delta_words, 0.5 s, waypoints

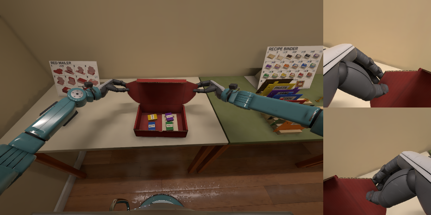R 180 380 476, -94 31 15, 16 0 99, 7, tips 15 35 124, 21 58 126, 4 57 125. L -185 381 484, 95 31 11, 12 0 -99, 9, tips 15 -35 124, 21 -57 126, 4 -60 125. Base. Head 0 48. Camera 565, 0 74 67, 100 0 0

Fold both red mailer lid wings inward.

R close 7t502520493i499486495m500492497 L close 8t500495500i500506500m500506499 B501501500 E499500
